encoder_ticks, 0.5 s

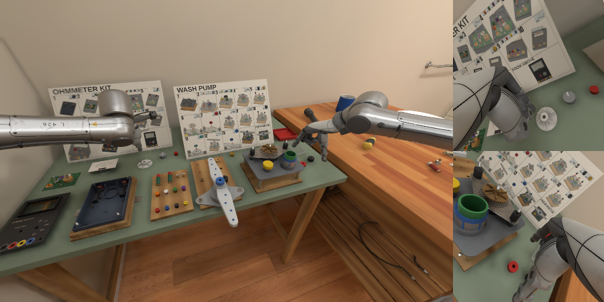R joints 53 92 -51 116 88 -49 13, 612 -411 74, 0 0 -100, 88 47 0, 72, tips 9 -10 133, 17 111 135, 7 46 83, -11 43 71. L joints 93 61 -93 108 60 -73 97, 726 228 82, 0 0 -100, -93 -38 0, 0, tips 22 -47 87, 19 -51 134, 6 -47 80, -11 -44 71. Torso joints 596. Base. Camera 142 -16 460, 80 -13 -59, -16 -99 0
2647,3092,1469,3365,3054,1486,2193,72,9,-10,133,17,111,135,7,46,83,-11,43,71,3106,2739,990,3273,2735,1214,3148,0,22,-47,87,19,-51,134,6,-47,80,-11,-44,71,596,0,0,2048

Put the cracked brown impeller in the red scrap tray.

2647,3092,1469,3365,3054,1486,2193,72,9,-9,133,16,112,135,6,47,80,-11,43,71,3106,2739,990,3273,2735,1214,3148,57,9,4,134,17,-112,135,6,-47,81,-11,-43,72,596,0,0,2048
